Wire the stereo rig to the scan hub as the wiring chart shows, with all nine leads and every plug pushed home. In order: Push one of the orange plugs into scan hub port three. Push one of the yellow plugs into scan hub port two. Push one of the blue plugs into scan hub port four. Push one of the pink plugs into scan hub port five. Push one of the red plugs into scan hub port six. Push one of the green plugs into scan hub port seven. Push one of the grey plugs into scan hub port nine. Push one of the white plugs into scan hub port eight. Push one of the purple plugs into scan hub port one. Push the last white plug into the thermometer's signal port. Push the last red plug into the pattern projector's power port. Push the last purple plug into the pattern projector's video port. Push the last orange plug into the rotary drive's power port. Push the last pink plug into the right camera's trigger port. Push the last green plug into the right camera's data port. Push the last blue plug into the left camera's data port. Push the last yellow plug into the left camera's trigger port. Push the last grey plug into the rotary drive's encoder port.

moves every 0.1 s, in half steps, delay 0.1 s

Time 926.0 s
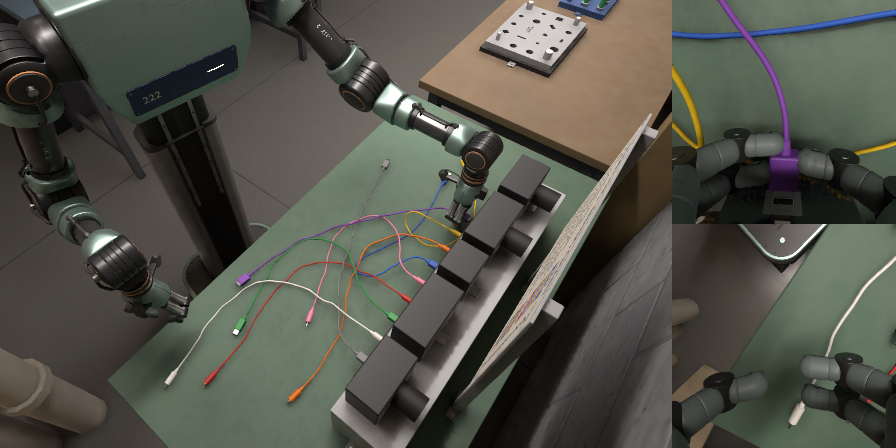C555 R404714344500600500600500498021t500480630i512518630m488519631e348676396 L579728417500600497563502578011t500516629i512492630m488485630e515660465

L512494492
L511494491
L512492489
L514492486
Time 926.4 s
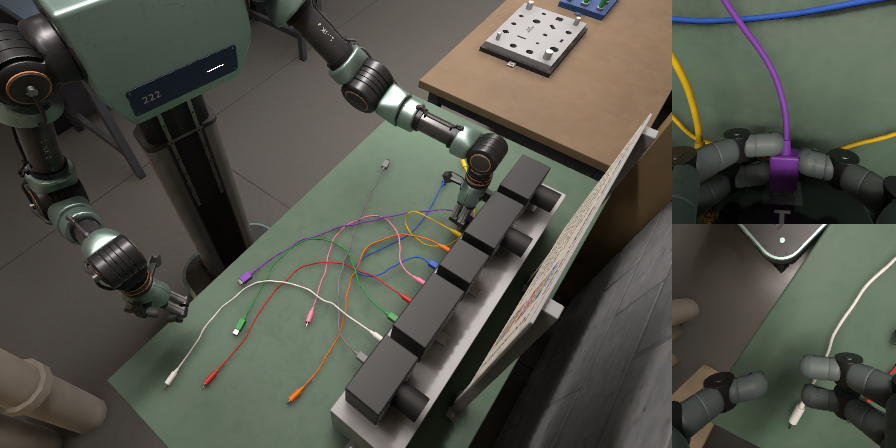C555 R404714344500600500600500498021t500480630i512518630m488519631e348676396 L581728416500600497563502578011t500516629i512492630m488485631e516658462

L518492483
L521490481
L519490485
hold
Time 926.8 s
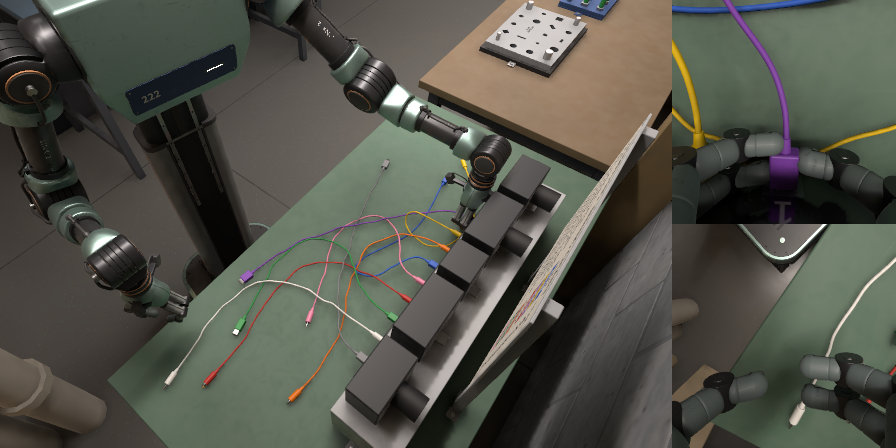C555 R404714344500600500600500499021t500480630i512518630m488519631e348676396 L582728415499600498563502578011t500516629i512492630m488485631e518655459

L512490489
L506492494
L502494496
L499496498
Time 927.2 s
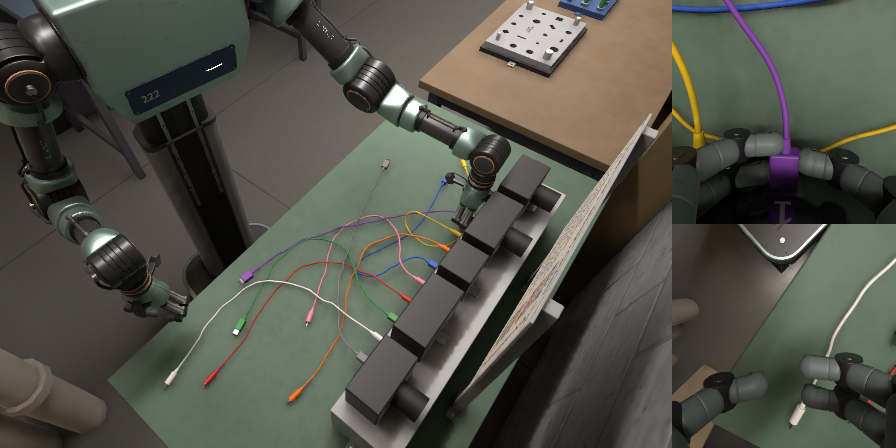C555 R404714344500600500600500498021t500480630i512518630m488519631e348676396 L582728415500600497563502578011t500516629i512492630m488485631e517656460

L499496498
hold
hold
R491502494500506500500 L499496498500500500500t500484490i500513492m500514492
